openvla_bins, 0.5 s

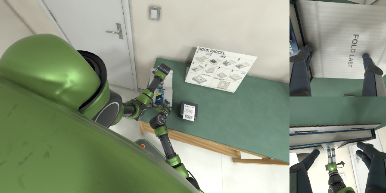R 112 37 852, -15 -49 86, -99 7 -14, 94, tips 0 -56 145, 12 55 146, -12 55 146. L 148 -136 985, 1 49 87, 18 -86 48, 126, tips 0 74 146, 12 -71 148, -12 -74 147. Base. Camera 809, 0 -49 -87

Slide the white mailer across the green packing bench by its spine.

127 129 130 127 128 129 196 128 128 128 128 128 128 128 128 128 129 126 125 128 128 128 255 128 129 127 128 126 127 128 128 128 128 128 128
